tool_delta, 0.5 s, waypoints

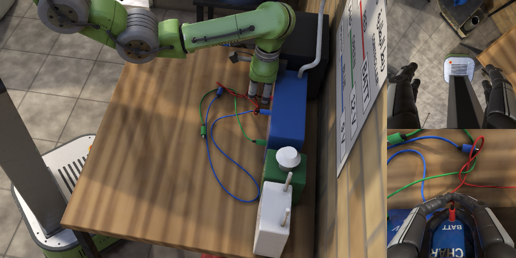R 161 878 778, -4 100 0, 19 0 98, 0, tips 19 -5 145, 18 5 145, -18 13 147, -18 -10 147. L -257 796 1178, 0 100 0, 56 0 -83, 126, tips 18 74 147, 18 -74 147, -18 -74 147, -18 74 147. Base. Camera 934, -1 80 60, 100 1 0

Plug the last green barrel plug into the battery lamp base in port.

R499500497500500500529t500481501i500518501m500513500r500484500 L500500500 B500500500
